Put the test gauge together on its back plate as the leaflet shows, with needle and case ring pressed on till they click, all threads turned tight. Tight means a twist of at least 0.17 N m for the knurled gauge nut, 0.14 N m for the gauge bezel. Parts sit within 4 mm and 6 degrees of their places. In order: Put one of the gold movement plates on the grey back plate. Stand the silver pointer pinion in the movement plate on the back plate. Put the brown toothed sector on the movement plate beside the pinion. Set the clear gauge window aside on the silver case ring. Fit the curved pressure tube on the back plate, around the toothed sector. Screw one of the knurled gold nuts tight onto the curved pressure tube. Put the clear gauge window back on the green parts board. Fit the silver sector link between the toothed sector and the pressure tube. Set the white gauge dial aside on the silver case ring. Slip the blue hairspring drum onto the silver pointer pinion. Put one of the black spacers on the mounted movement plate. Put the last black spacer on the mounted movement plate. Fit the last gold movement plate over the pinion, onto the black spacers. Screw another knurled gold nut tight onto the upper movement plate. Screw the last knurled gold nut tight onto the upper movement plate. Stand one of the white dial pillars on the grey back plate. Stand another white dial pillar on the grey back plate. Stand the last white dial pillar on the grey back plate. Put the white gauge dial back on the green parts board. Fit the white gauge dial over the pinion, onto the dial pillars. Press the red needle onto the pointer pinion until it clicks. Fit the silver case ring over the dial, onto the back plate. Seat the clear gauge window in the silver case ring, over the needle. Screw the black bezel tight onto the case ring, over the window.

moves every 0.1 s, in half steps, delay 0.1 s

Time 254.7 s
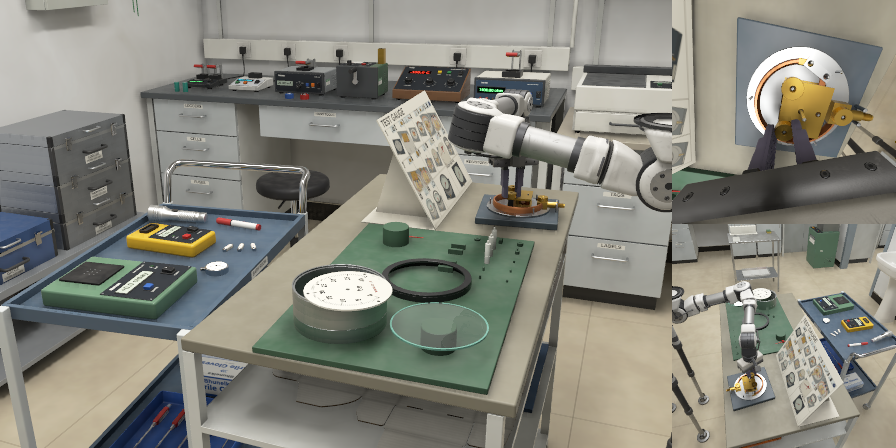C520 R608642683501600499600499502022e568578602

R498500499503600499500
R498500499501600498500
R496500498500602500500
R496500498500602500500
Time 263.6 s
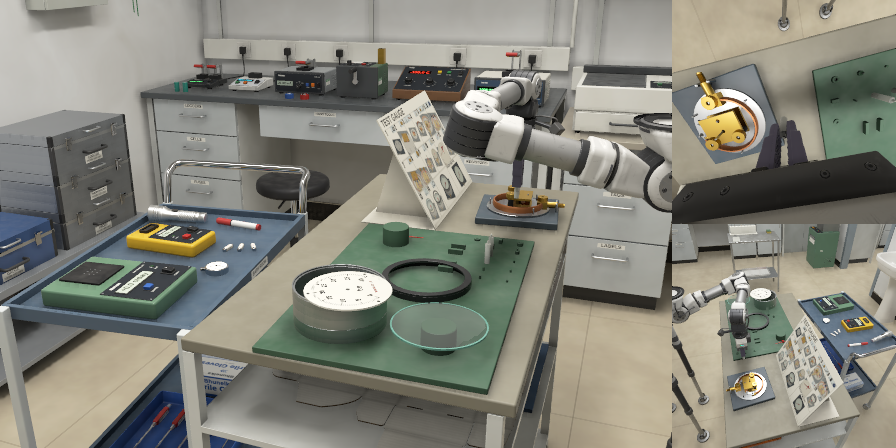C520 R607627661500600499467499406010e564573582

R551492589500460500500
R551492589500462500500
R551492589503462499500
R552496587502462501500
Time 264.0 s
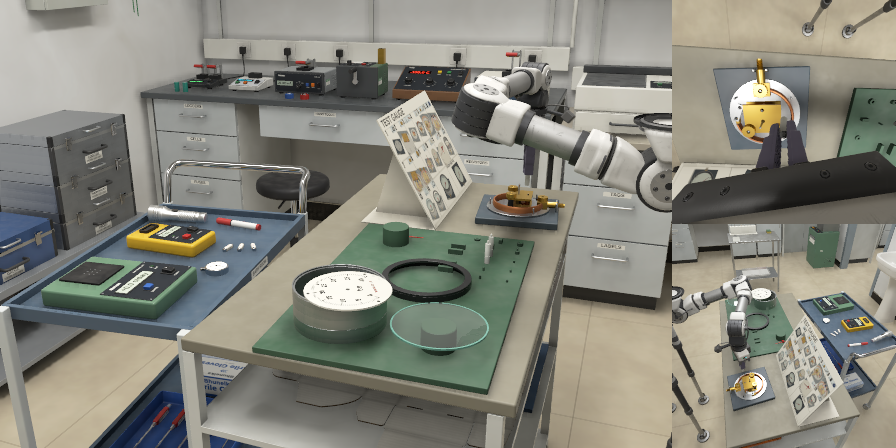C520 R617625679500600498495498400010e571569602

R546520581502466501500
R539546571502470501500
R524562545503482499500
R510560517503492499500
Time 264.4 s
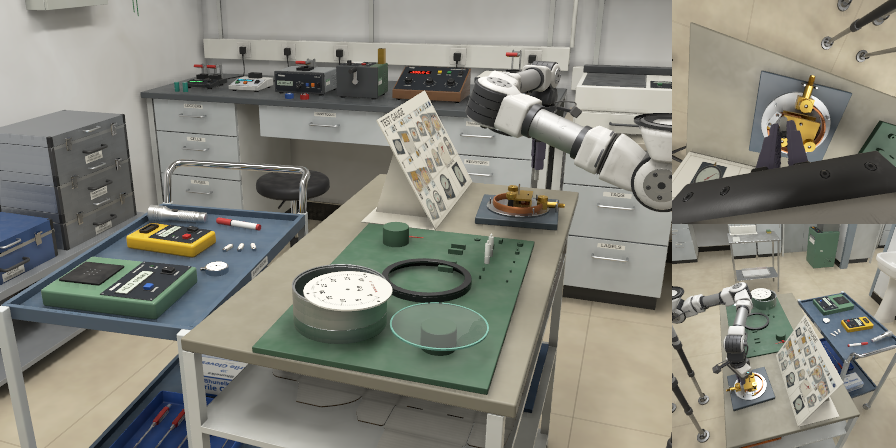C520 R626627694500600499517499401010e580570619

R499540502
R498516499500500500500
R500502500
hold
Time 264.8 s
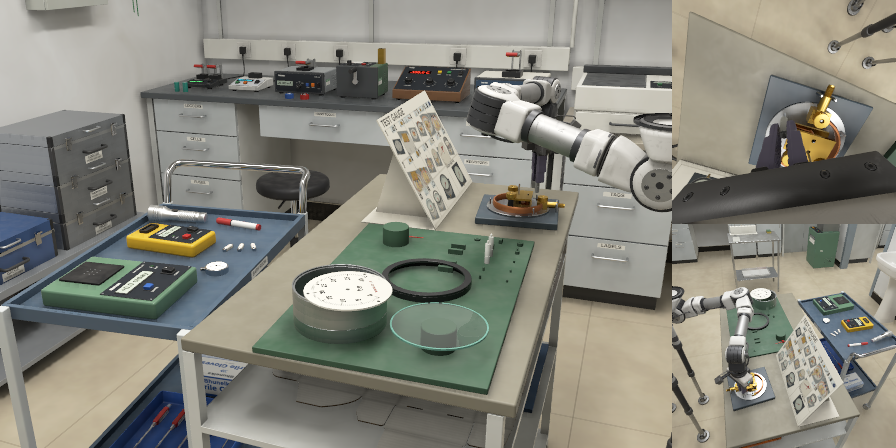C520 R628637698501600500523500403010e581574621

hold
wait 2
R501502498
R499506497501500503500
R499510497
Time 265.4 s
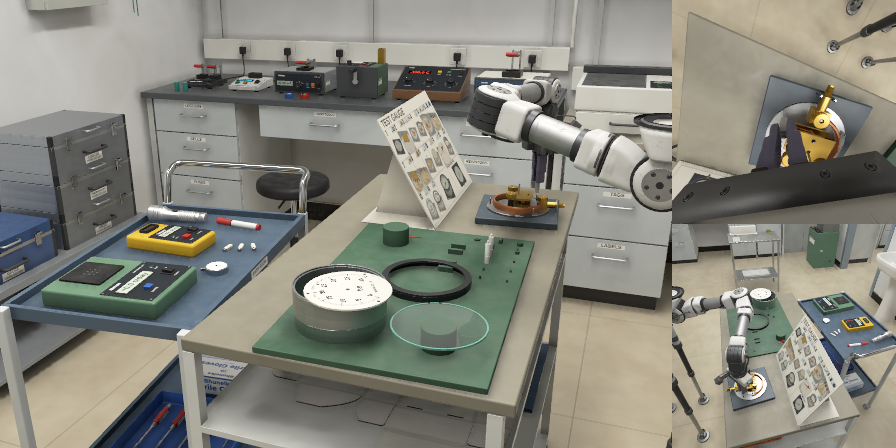C520 R628637698500600499523499403010e581574621

R500510500
R500510500
R500510500
R500514500
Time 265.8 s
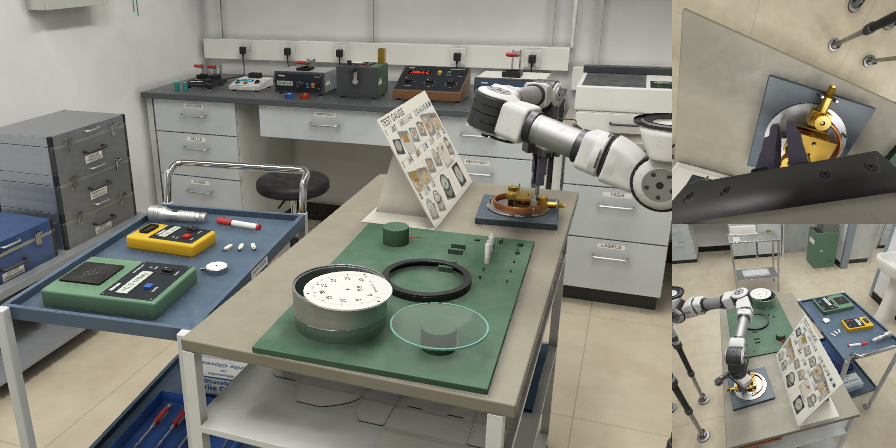C520 R628639698499600500523500403010e581574622

R500512500
R500512500
R500510500
R498510499
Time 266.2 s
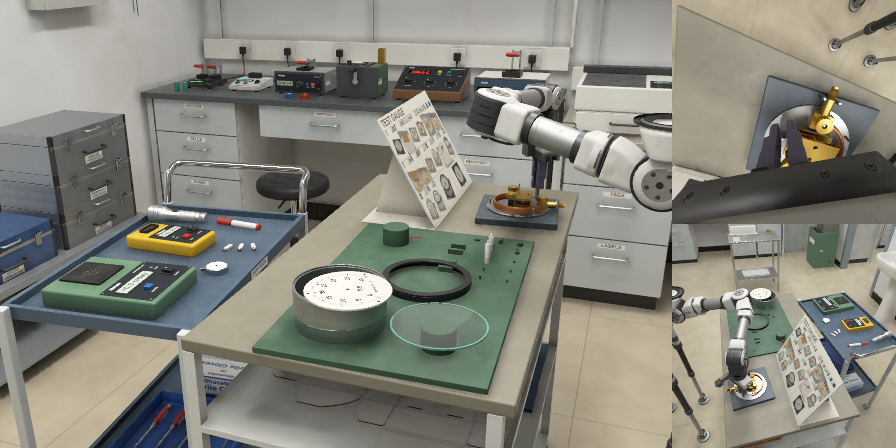C520 R628641698499600500523500403010e581575622

hold
hold
R500502500500500500510
R500502500500500500507
hold
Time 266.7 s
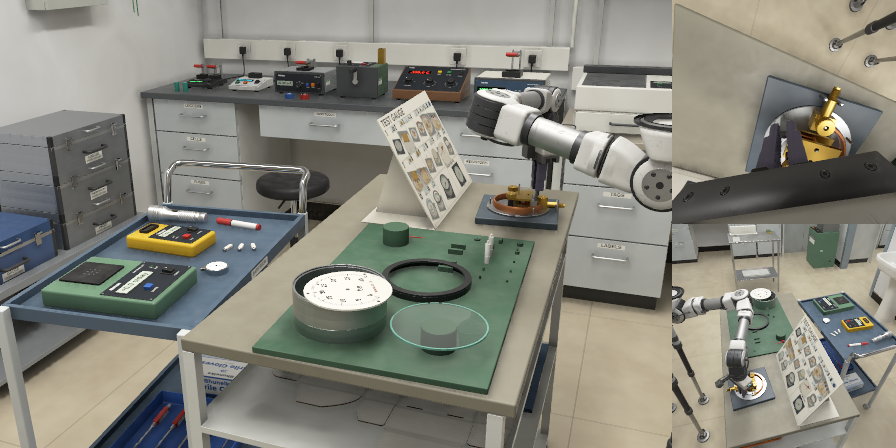C520 R628643698500600500523500403010e581576622

hold
R500496500
R500474500
R497448497500500500506
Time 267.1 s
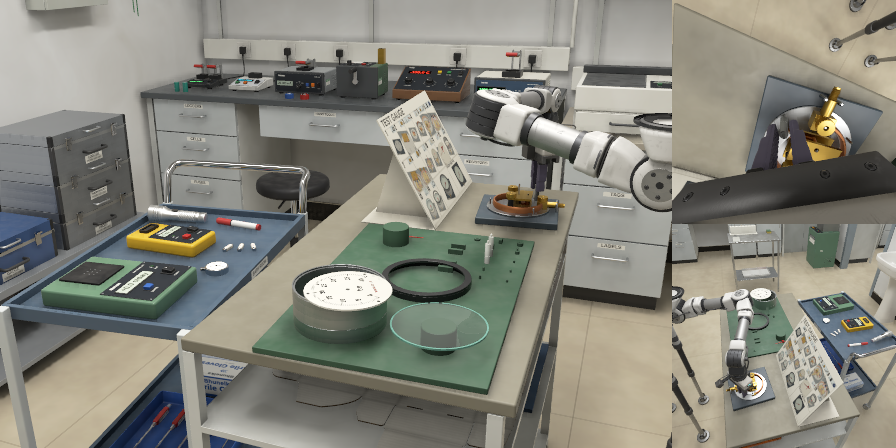C520 R628642698500600500523500403017e580576622

R489428480500498500500
R478426460
R463450434498496499500
R453480417498494499500
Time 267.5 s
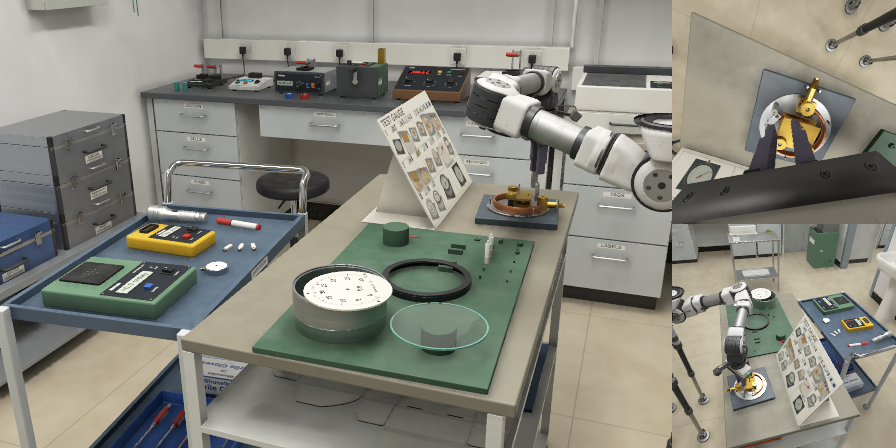C520 R625628692500600500524501403023e579569617

R448498408498492499500
R449502406500492500500
R450504404500494500500
R448504404498494499500
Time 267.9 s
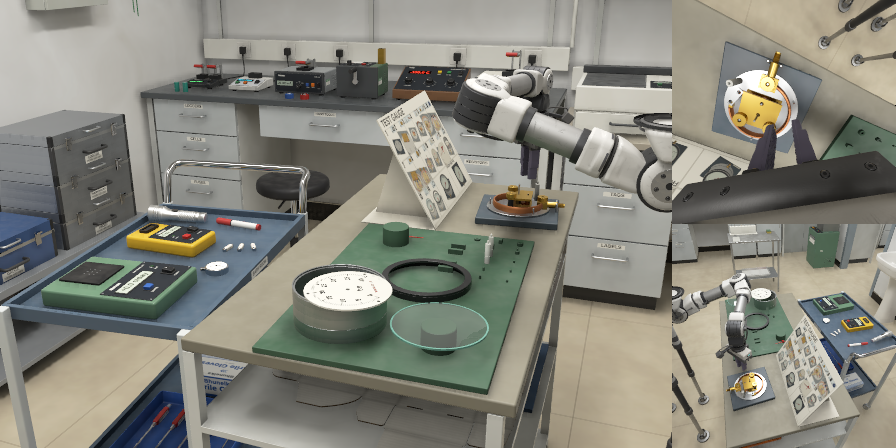C520 R615627674500600501529501404023e570567598

R447504405498494499500
R447504405498492499500
R449504406498492499500
R449502406498494499500
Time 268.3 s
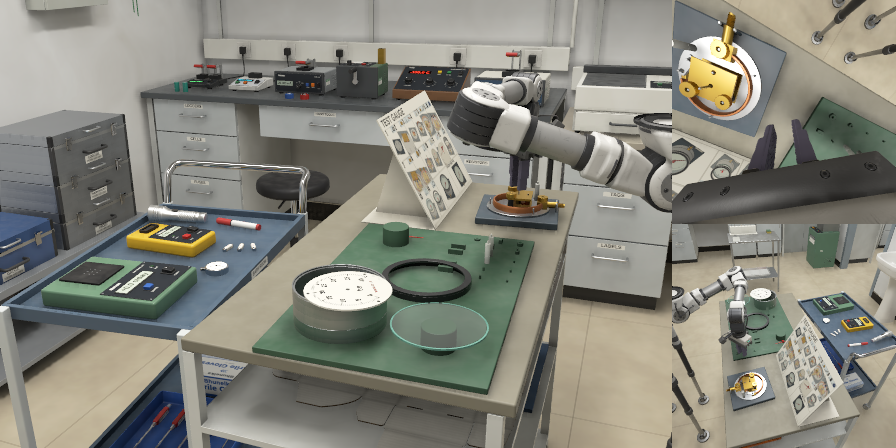C520 R604628654501600500534500406023e564567575

R449502406500494500500
R447502405500494500500
R448504404498492499500
R449506406498492499500
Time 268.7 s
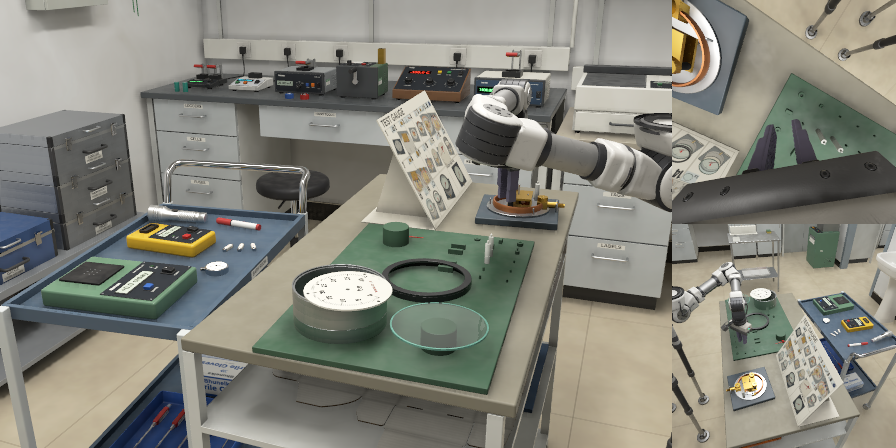C520 R595628637501600501537501407023e565570551

R451516412498494499500
R456530420498494499500
R471544446
R485550474
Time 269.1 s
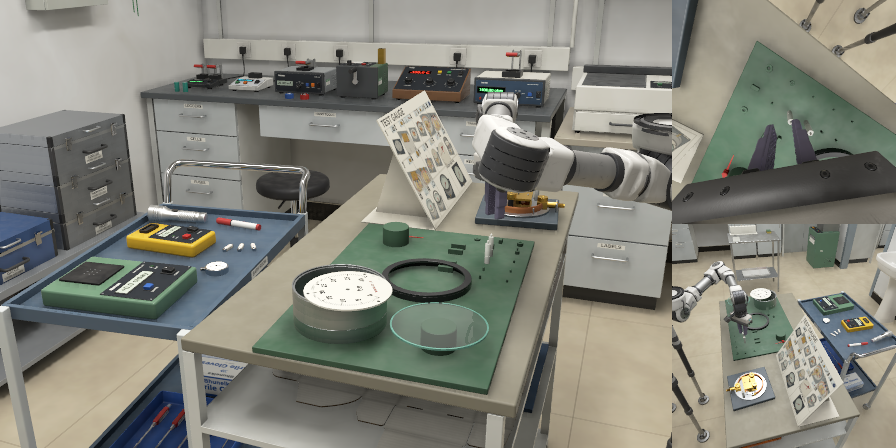C520 R584633617502600500542500409023e571575529

R494534493
hold
hold
hold
R500500500
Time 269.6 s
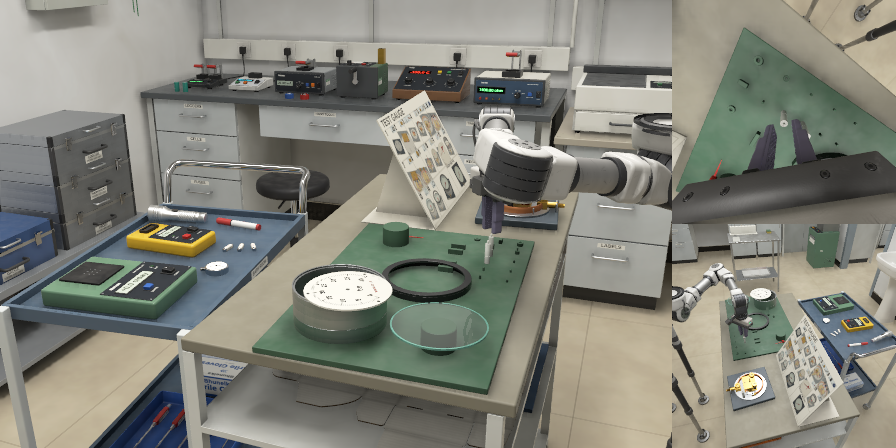C520 R583638615501600500542499409023e572578525

hold
hold
R500520500501500503500
R500538500
R500540500
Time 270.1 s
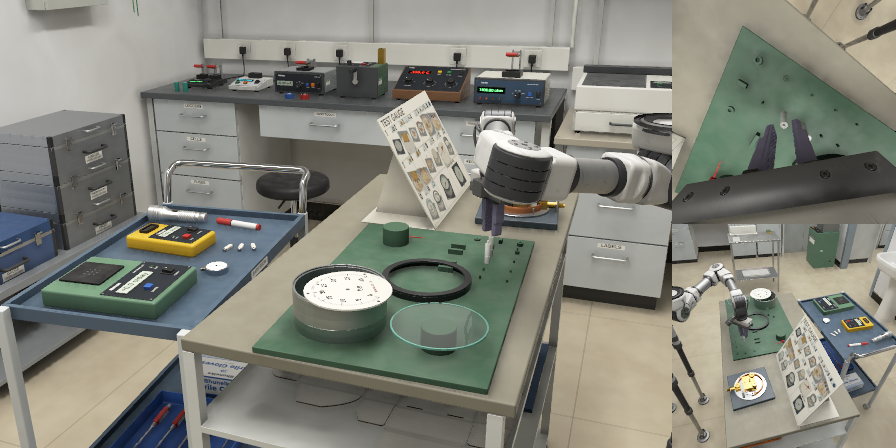C520 R583641615500600500542500409023e572579525

R499526502
R500514500
R500504500
hold
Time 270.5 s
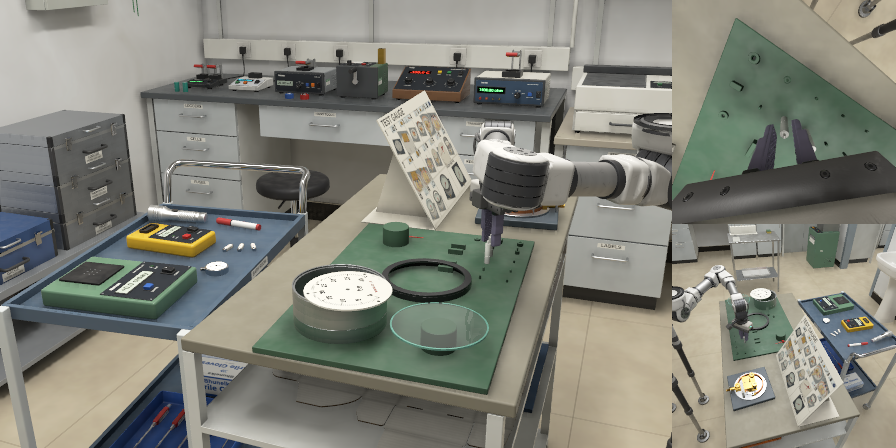C520 R583646615500600500542500409023e571581525

R500500500500500500477
R500500500
hold
hold
hold
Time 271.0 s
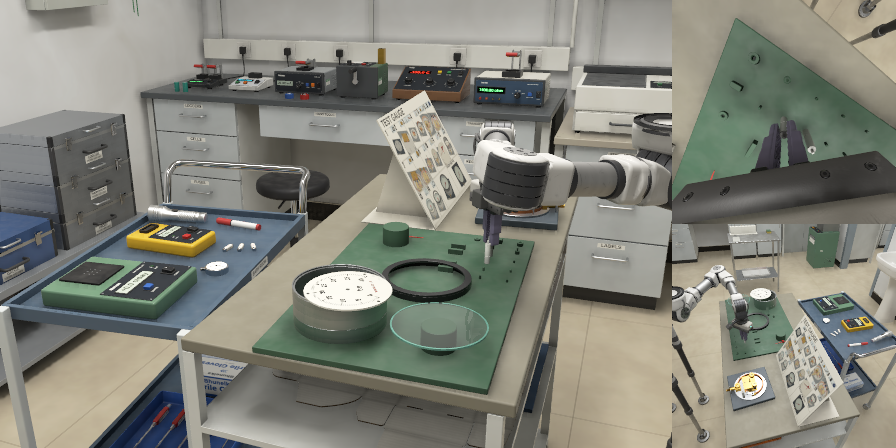C520 R583646615500600500542500409010e571582525

hold
R500496500
R500482500
R500464500
R501444507
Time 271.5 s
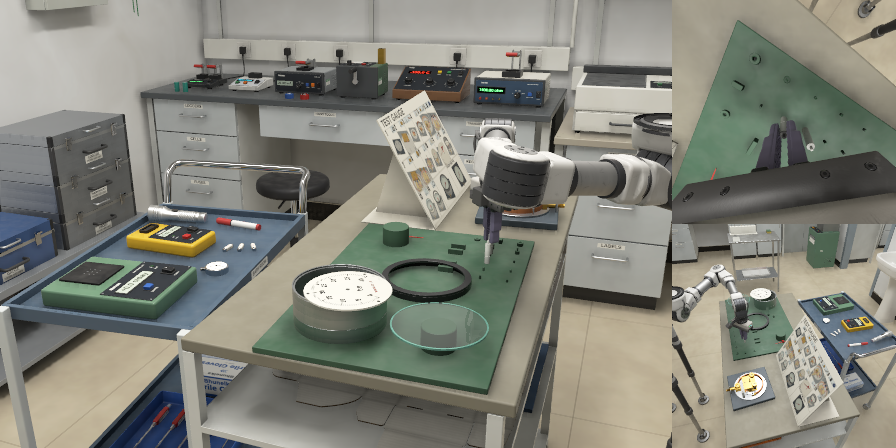C520 R583643615500600500542500409009e571581525

R504434517
R510444548498498499500
R516464579
R518482599
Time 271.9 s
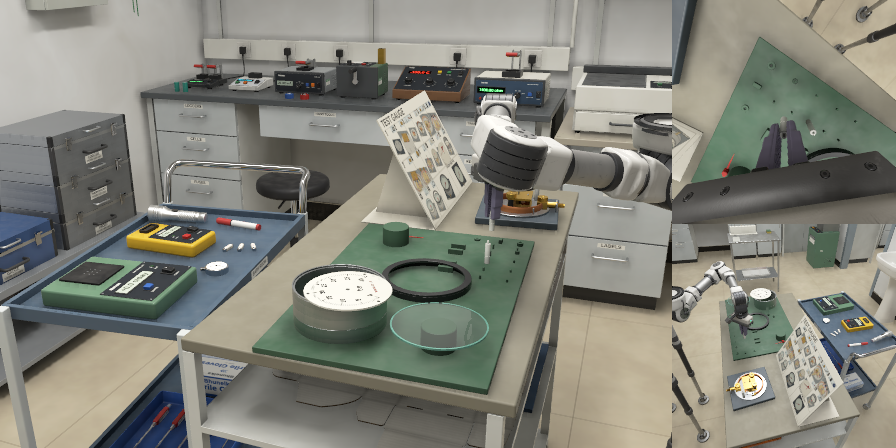C520 R584632622500600500543500410009e570574530

R519490604500498500500
R520494606
R522496607502498501500
R522496607502498501500
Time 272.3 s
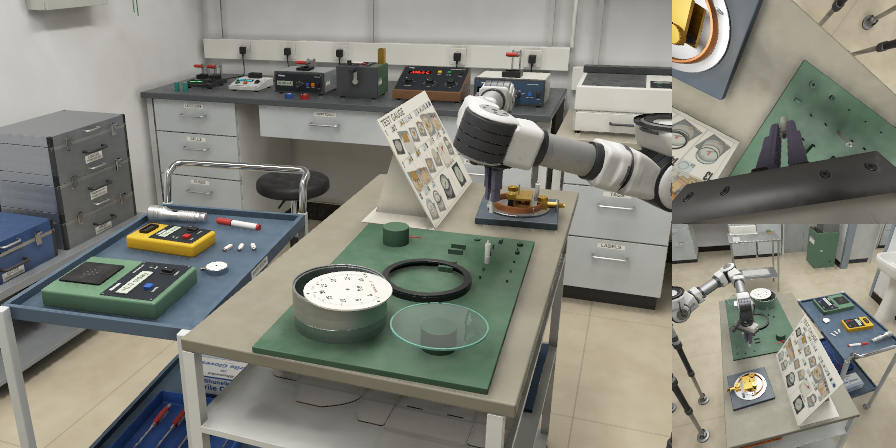C520 R588630643501600499544499410009e564570554

R520494606
R520494606503498499500
R520496606503496499500
R520496606
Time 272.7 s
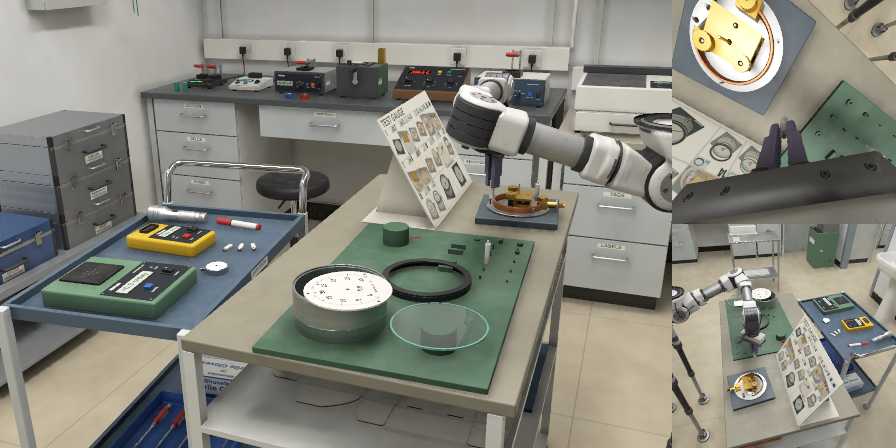C520 R592629665501600499545499411009e564569577

R520498606500498500500
R519508602500498500500
R517524592
R510540563
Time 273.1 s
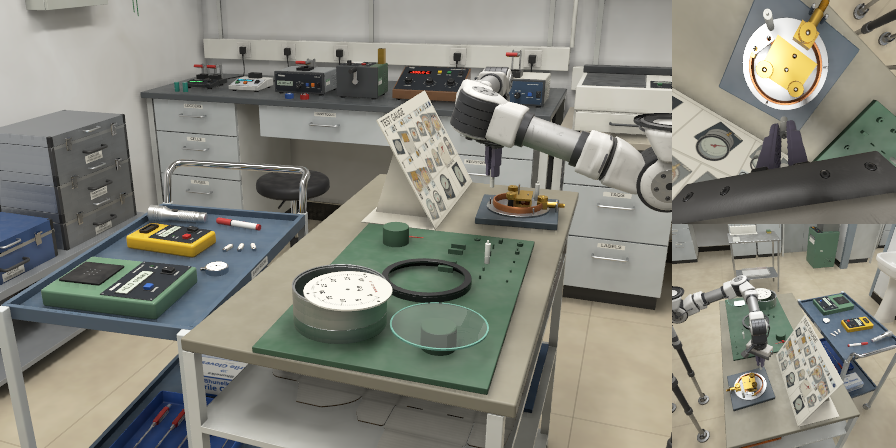C520 R596629687501600499547498412009e569570599

R504548532
R501536509
hold
hold
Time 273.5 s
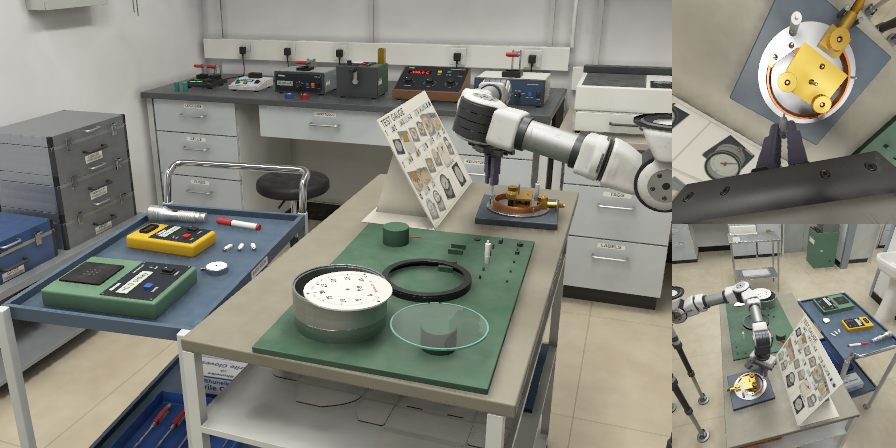C520 R597637693501600499547499412009e571575607

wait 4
R498502499
R498506499501500503500
R498510499
R500512500
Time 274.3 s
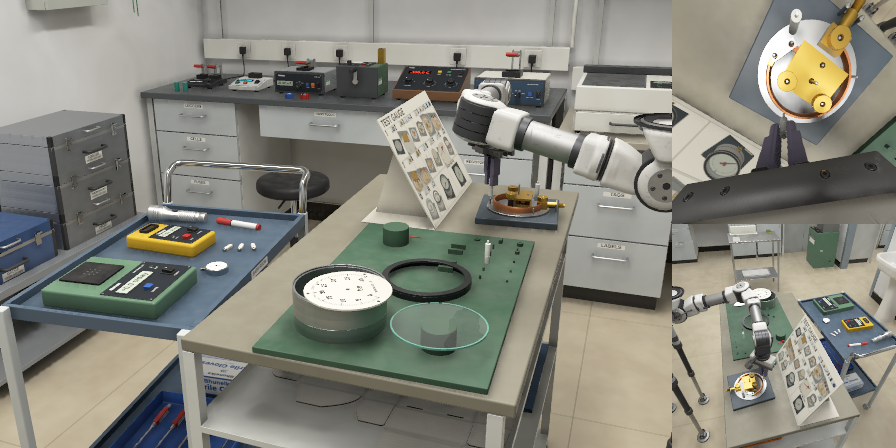C520 R597638693500600499547499412009e571575607

R500512500
R500512500
R500512500
R500512500
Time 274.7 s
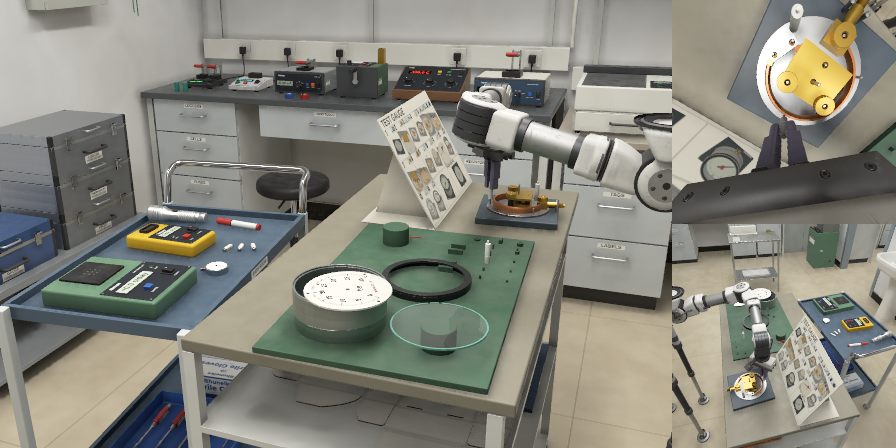C520 R597640693500600500547500412009e571576607

R500512500
R500512500
R500508500
R500504500
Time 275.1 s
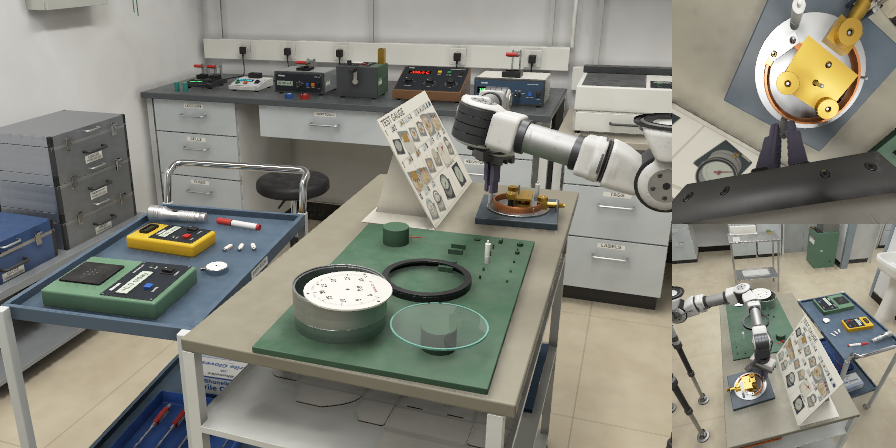C520 R597642693500600500547500412009e571577607

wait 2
R500502500500498500510
R500502500500498500507
R500502500500500500500
hold
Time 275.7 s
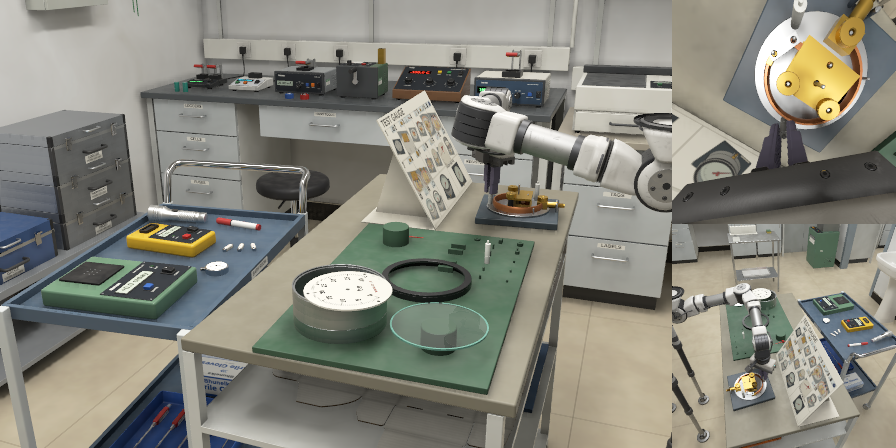C520 R597643693500600500548500412009e571577607

hold
hold
R500484500
R498458499
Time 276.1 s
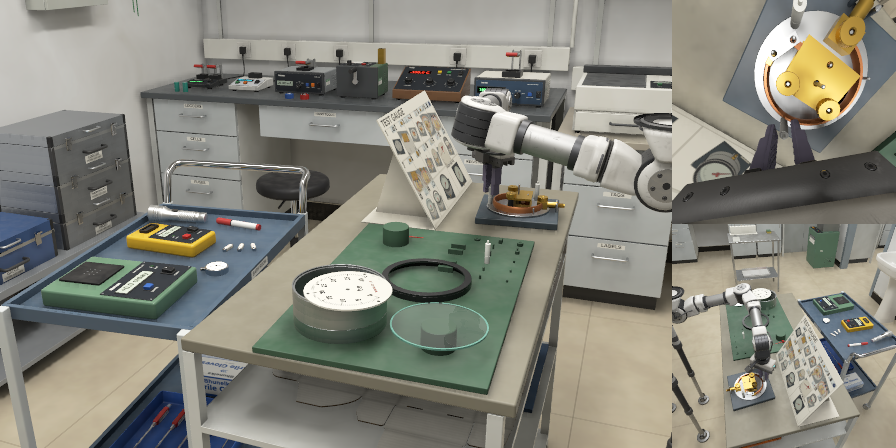C520 R597643693500600500548500412016e571577607

R496438483500498500506
R490430457500494500500
R484446426500488500500
R480474404500486500500
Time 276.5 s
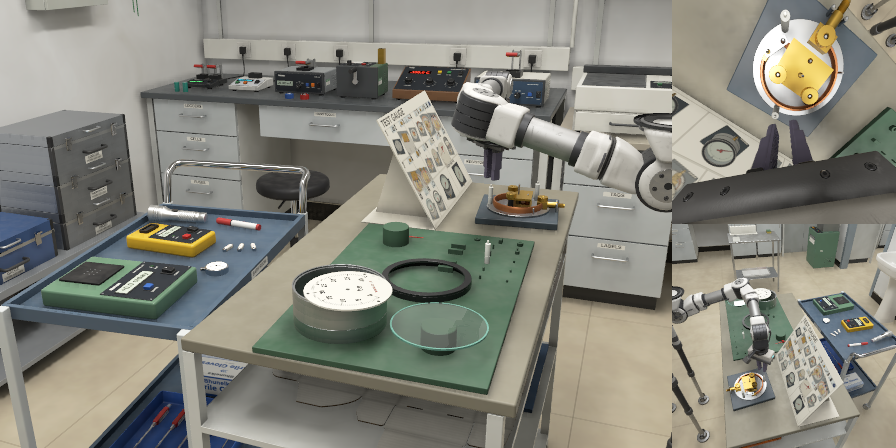C520 R596630687500600500550500413019e570572603

R478496395500484500500
R477502392498484499500
R477502390498484499500
R477504390498482499500
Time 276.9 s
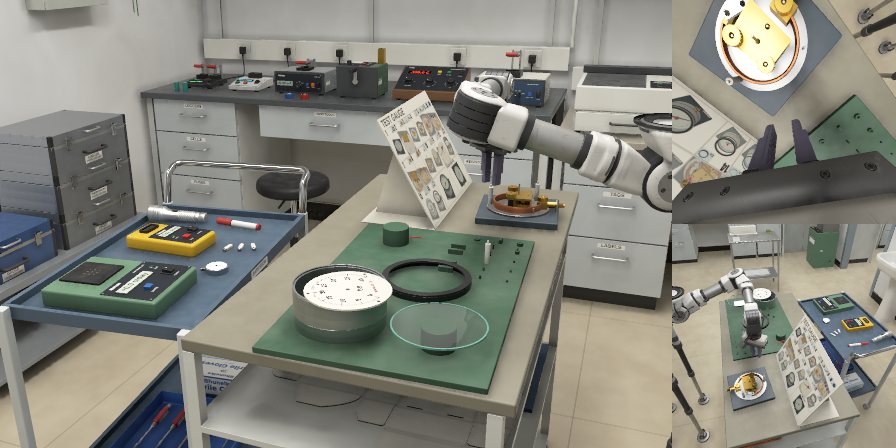C520 R591629666500600500559500420022e565568582

R477504390500482500500
R477504390500484500500
R477504390498484499500e510510385
R477504390498482499500e519510384
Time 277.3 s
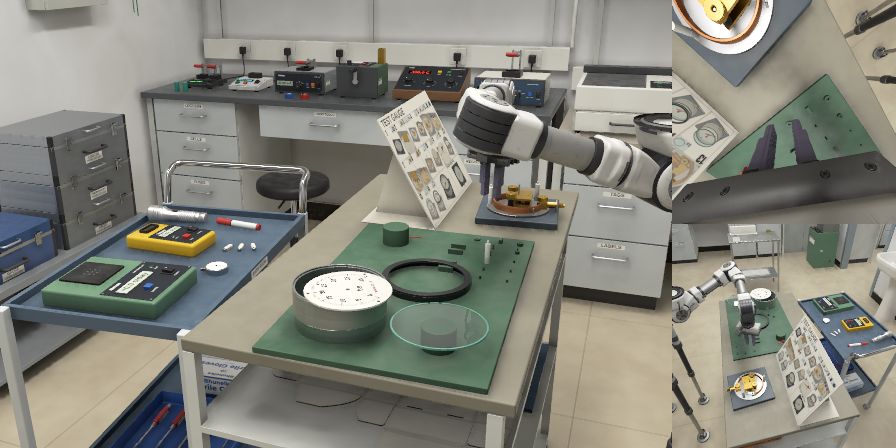C520 R587629643499600501569501427022e565567558

R477502390498482499500
R477502390498484499500
R478508393501484498500
R478518395501484498500
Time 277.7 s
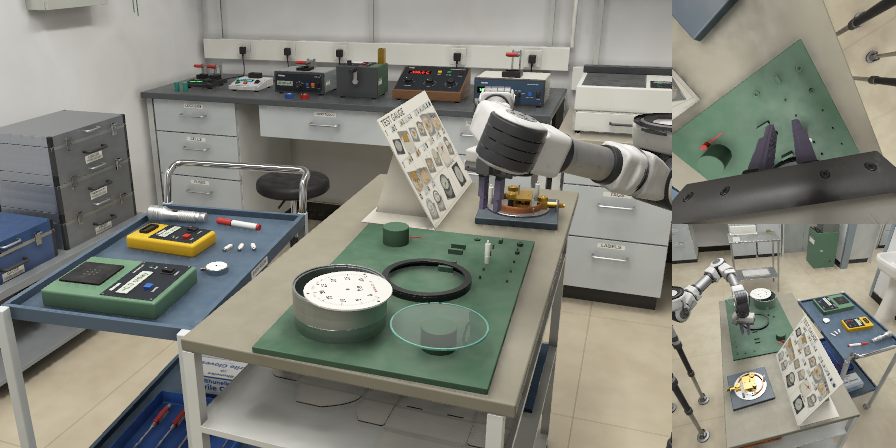C520 R582630620500600500577500436022e571568533

R482530416498488499500
R489546450498492499500
R498544480
R498524495
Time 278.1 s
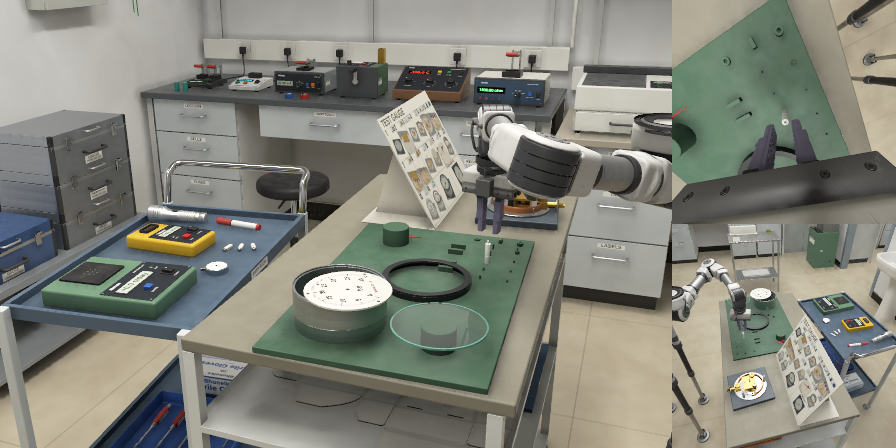C520 R579635606501600501582500442022e579574515

hold
hold
hold
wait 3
R500520500
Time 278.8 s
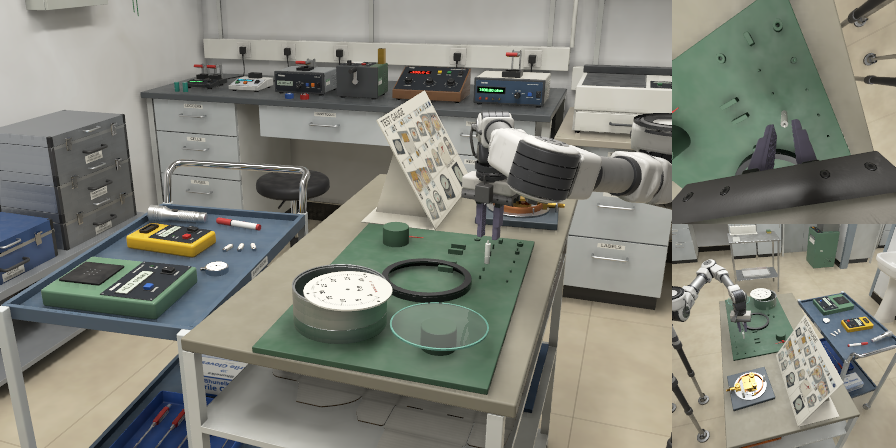C520 R579638605501600501582500443022e579575515

R501536498
R501538498
R500526500
hold
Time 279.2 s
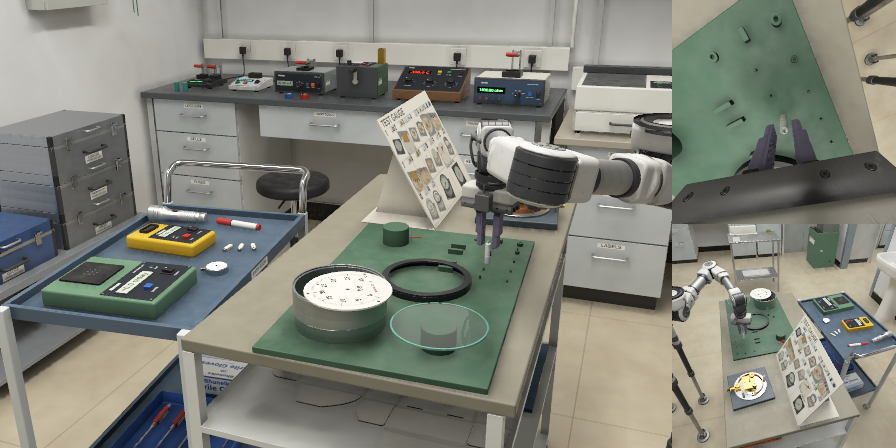C520 R579644605501600501582500443022e579577515

R500504500
hold
R500500500500500500477
hold
hold
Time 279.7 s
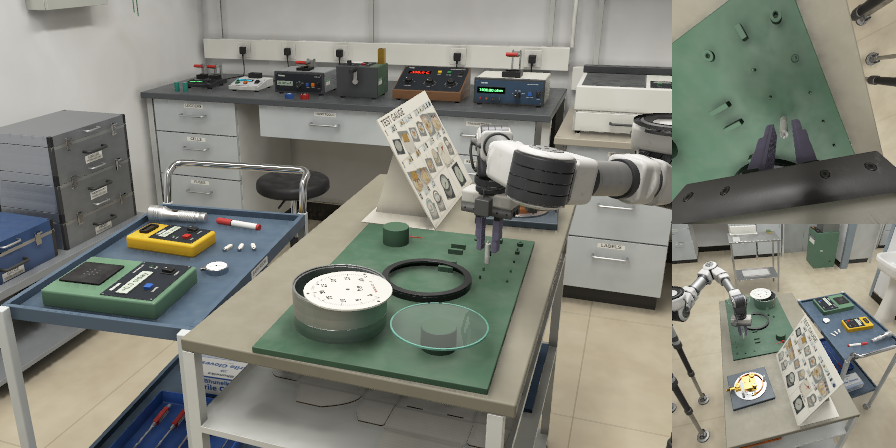C520 R579646605501600501582500443022e578578515

hold
hold
hold
R500490500
R500474500
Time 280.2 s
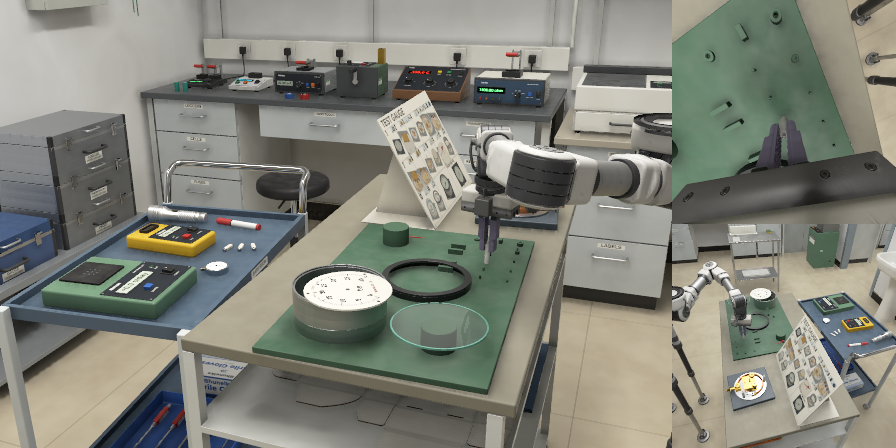C520 R579646605501600501582500443009e578578515

R503454503
R506440511
R519442532
R536460559500498500500
